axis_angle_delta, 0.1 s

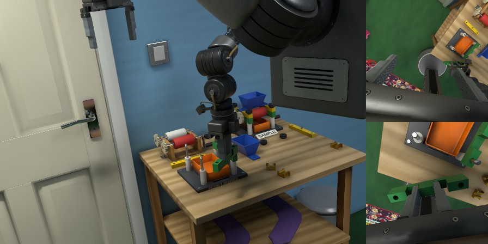R 414 -4 133, 0 0 -100, 24 -97 0, 26. L 556 226 518, 0 0 -100, 0 -100 0, 110. Base. Camera -236 743 611, 70 -63 -34, -70 -71 -12

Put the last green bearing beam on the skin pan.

right position: 1.7 0.0 2.8; rotation: -0.04 0.03 1.00 10.0; gripper: 1.8
left position: 0.0 0.0 0.0
